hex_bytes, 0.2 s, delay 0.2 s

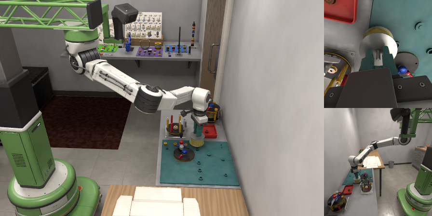R 201 813 1107, -1 100 0, 35 0 -94, 20. Base. Camera 897, 1 51 86, 100 -1 0

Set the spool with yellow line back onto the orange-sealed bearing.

7FF8008007F68167FEFF3800800800
